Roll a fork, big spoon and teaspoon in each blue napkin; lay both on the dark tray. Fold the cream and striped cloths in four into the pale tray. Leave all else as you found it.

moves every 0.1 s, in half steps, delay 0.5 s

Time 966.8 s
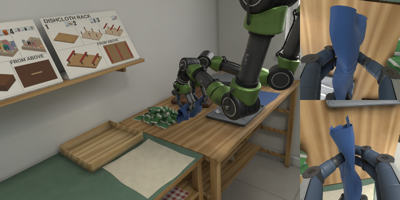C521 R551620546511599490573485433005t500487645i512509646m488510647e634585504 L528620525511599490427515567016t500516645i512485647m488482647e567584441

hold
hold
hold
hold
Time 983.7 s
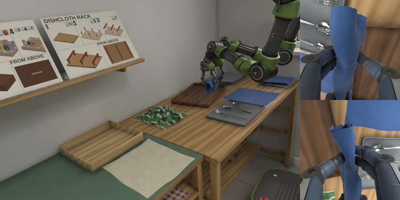C521 R600618635511599492581486443005t500487645i512509646m488510647e687585602 L580618611512599492419515557016t500516645i512485647m488482647e628584532

hold
B501498500
B501497500
B501495500
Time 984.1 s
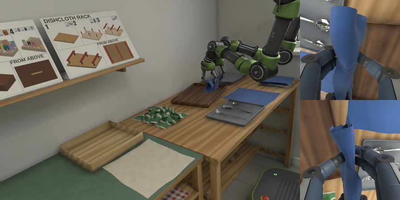C521 R601618637511599492581486443005t500487645i512509646m488510647e688585604 L581618613512599492419515557016t500516645i512485647m488482647e629584534

B501494501
B501492501
B502491502
B502489502
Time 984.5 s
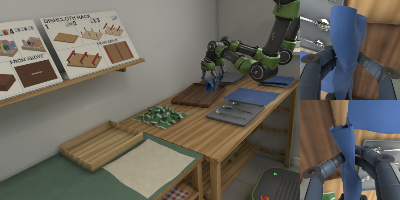C521 R601618637511599492581486443005t500487645i512509646m488510647e688585605 L581618613512599492419515557016t500516645i512485647m488482647e630584535

B502488502
B502487502
B503486502
B503485502
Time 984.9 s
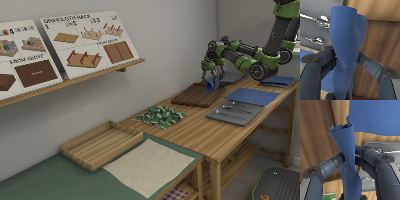C521 R602618639512599492581486443005t500487645i512509646m488510647e689585607 L582618615512599492419515557016t500516645i512485647m488482647e631584537

B503484502
B503483502
B503482503
B503482503
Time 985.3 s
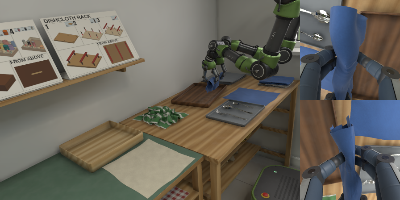C521 R604618643512599492582486444005t500487645i512509646m488510647e691585611 L584618619512599492419515556016t500516645i512485647m488482647e633584541

B503482503
B503482502
B503482502
B503483502
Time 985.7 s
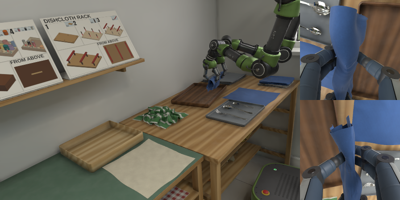C521 R607618649512599492582486444005t500487645i512509646m488510647e694585617 L587618625512599492418515556016t500516645i512485647m488482647e636584546

B503483503
B503483503
B503483503
B503485502
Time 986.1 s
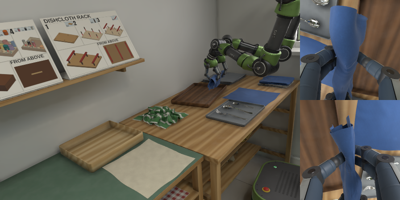C521 R610618654512599492582486445005t500487645i512509646m488510647e697585624 L590618630512599492418515555016t500516645i512485647m488482647e640584552

B503486502
B503487502
B502487502
B502489502
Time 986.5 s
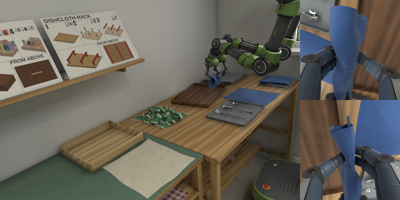C521 R612618660512599492583486446005t500487645i512509646m488510647e700585630 L593618636512599492417515555016t500516645i512485647m488482647e643584558

B502490501
B502492501
B501493501
B500495501
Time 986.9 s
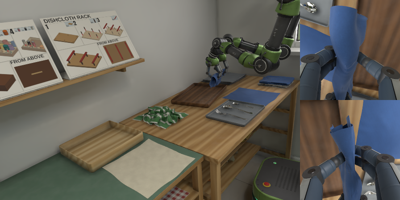C521 R614618665512599492583486446005t500487645i512509646m488510647e702585635 L595618641512599492417515554016t500516645i512485647m488482647e646584563

B500496500
hold
hold
hold
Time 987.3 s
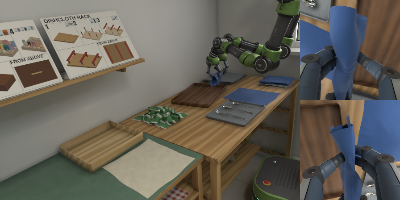C521 R616618668512599492583486446005t500487645i512509646m488510647e704585639 L597618644512599492417515554016t500516645i512485647m488482647e648584567

hold
hold
hold
hold
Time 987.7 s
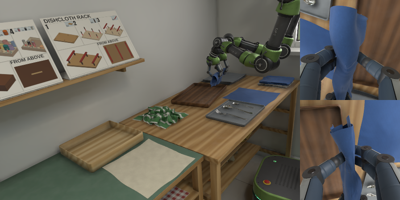C521 R617618669512599493583486447005t500487645i512509646m488510647e704585641 L597618645512599492417515554016t500516645i512485647m488482647e649584568

hold
R490498503 L492498502
R478498505500498500500 L478498505
R458498512 L460496511500498500500
R445498517500496500500 L447496516500496500500
R432498522 L437496519
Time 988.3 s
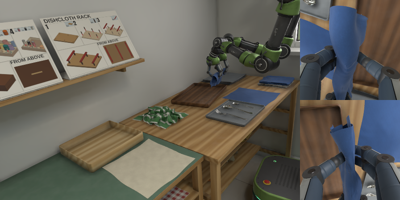C521 R616618669512599493583486447005t500487645i512509646m488510647e704585641 L597618645512599492417515554016t500516645i512485647m488482647e649584568

R426496523500496500500 L429498521499496498500
R422496525500496500500 L427498520499496498500
R422496525500496500500 L425496521499496498500
R426496523500496500500 L429496521500496500500
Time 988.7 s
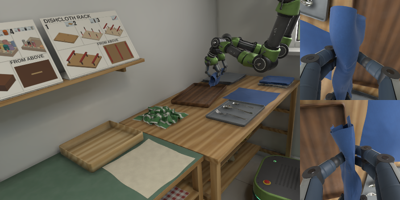C521 R612618670512599492584486447005t500487645i512509646m488510647e701584641 L593618646512599492417515553016t500516645i512485646m488482647e647583570

R432496522500496500500 L435494518500496500500
R442496519500496500500 L444496515
R455496514 L458496512500496500500
R473496508 L473496506
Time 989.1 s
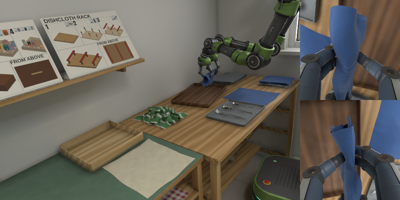C521 R600618674513599492585485449005t500487645i512509646m488510647e691579645 L582618649513599492416516551016t500516645i512485646m488482647e641580576

L488496502
hold
hold
hold
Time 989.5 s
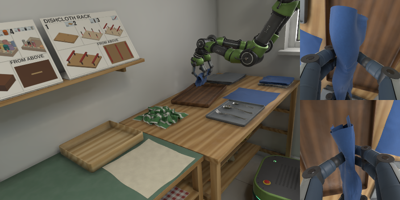C521 R589618678514599492586484451005t500487645i512509646m488510647e680573648 L571618652514599492415516549016t500516645i512485646m488482647e633575581

hold
L502498499
hold
R502500499 L502498499
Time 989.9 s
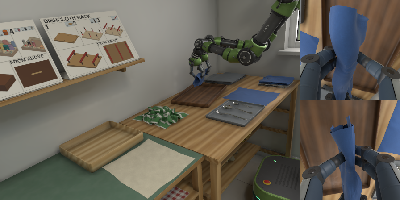C521 R586618678514599492586484451005t500487645i512509646m488510647e677571649 L569618653514599492414516548016t500516645i512485646m488482647e631574583

R502510499e497508502 L502508499e498510501
R502526499e497524502 L502524499e498526501
R502546499e497542502 L503546498e498544501
R502562499e497552502 L502562499e498554501
R502568499e498556501 L502568499e498558501
R502564499e498556501 L502564499e498558501
R503558498e497556502 L502556499e498556501
